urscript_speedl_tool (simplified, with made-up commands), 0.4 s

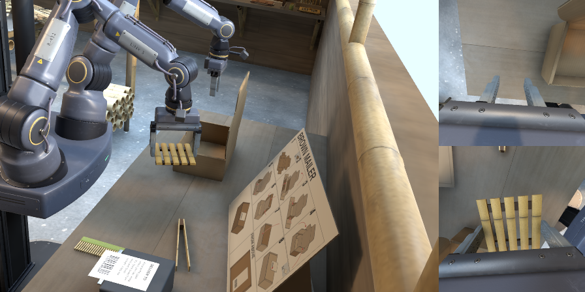R -48 564 1042, 0 100 -1, -98 0 -22, 102. L 55 536 1487, 1 100 0, -20 0 -98, 45. Base. Camera 691, 6 45 89, 99 -13 0

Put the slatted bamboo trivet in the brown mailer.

right: speedl(in_tool([-0.185, -0.143, -0.002, -0.01, 0.00, -0.99]), a=5)
right: rq_move(49)
left: speedl(in_tool([0.000, 0.000, 0.000, 0.00, 0.00, 0.00]), a=5)
left: rq_move(150)
set_base([0.000, 0.000, 0.000])
